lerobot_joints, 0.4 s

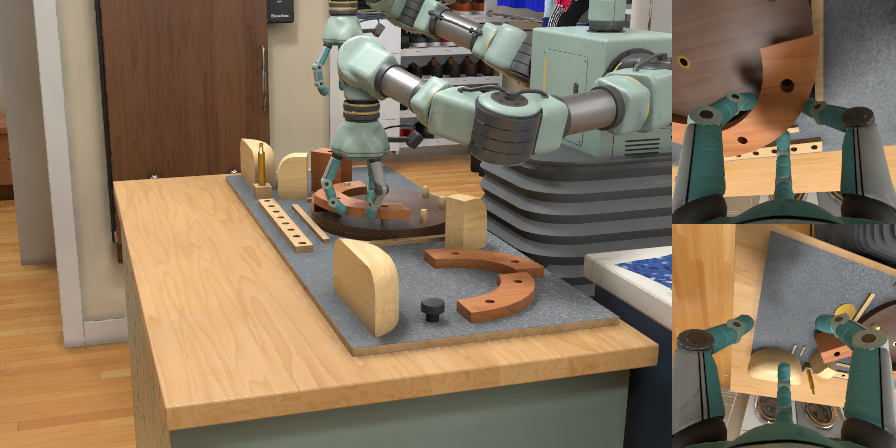R joints 120 62 -95 105 -121 135 99, 424 -357 201, 0 0 -100, 25 97 0, 78, tips 0 -47 147, 41 24 146, -41 23 147. L joints 85 25 -73 92 -140 129 128, 529 105 67, 1 -3 -100, -33 94 -3, 51, tips 0 30 145, 36 -20 147, -24 -15 145. Torso joints 280. Base. Camera 975 1565 479, -26 -93 -28, -96 27 0
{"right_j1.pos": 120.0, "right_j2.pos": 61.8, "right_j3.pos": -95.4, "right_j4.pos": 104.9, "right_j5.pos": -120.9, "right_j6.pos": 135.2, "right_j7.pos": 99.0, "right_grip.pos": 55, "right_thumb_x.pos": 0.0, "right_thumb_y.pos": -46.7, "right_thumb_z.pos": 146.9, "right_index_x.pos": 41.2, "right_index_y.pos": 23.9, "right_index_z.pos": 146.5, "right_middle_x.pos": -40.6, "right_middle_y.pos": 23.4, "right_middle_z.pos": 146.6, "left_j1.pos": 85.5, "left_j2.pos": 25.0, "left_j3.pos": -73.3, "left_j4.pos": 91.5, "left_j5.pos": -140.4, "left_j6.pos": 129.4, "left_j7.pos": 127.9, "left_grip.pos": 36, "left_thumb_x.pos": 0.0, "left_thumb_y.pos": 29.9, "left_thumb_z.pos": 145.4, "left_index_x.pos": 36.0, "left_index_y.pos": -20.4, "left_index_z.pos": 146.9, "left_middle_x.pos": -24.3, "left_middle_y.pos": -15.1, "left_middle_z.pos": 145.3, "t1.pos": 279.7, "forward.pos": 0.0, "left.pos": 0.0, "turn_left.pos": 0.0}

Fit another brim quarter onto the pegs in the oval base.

{"right_j1.pos": 120.0, "right_j2.pos": 61.8, "right_j3.pos": -95.4, "right_j4.pos": 104.9, "right_j5.pos": -120.9, "right_j6.pos": 135.2, "right_j7.pos": 99.0, "right_grip.pos": 55, "right_thumb_x.pos": 0.0, "right_thumb_y.pos": -46.8, "right_thumb_z.pos": 146.3, "right_index_x.pos": 41.1, "right_index_y.pos": 23.7, "right_index_z.pos": 146.4, "right_middle_x.pos": -40.1, "right_middle_y.pos": 23.5, "right_middle_z.pos": 146.3, "left_j1.pos": 84.3, "left_j2.pos": 25.2, "left_j3.pos": -73.3, "left_j4.pos": 91.9, "left_j5.pos": -140.9, "left_j6.pos": 128.5, "left_j7.pos": 128.5, "left_grip.pos": 25, "left_thumb_x.pos": 1.0, "left_thumb_y.pos": 24.3, "left_thumb_z.pos": 143.8, "left_index_x.pos": 12.6, "left_index_y.pos": -7.4, "left_index_z.pos": 138.9, "left_middle_x.pos": -13.7, "left_middle_y.pos": -17.8, "left_middle_z.pos": 142.7, "t1.pos": 279.7, "forward.pos": 0.1, "left.pos": 0.0, "turn_left.pos": 0.0}
